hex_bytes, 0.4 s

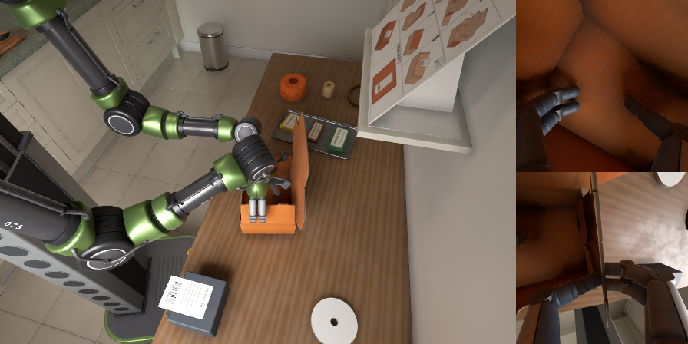R -27 698 377, -1 94 -34, -3 -34 -94, 0, tips 0 -7 127, 12 8 129, -12 8 129. L 5 800 534, 9 99 7, 49 2 -87, 60, tips 0 39 137, 12 -37 139, -12 -38 138. Base. Camera 812, -3 80 60, 100 4 0

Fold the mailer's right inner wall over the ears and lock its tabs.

8018618368B0806804FFF80078B85B80086483780085D8277FE8047FF80080080083D800800800800800800800800800800800800
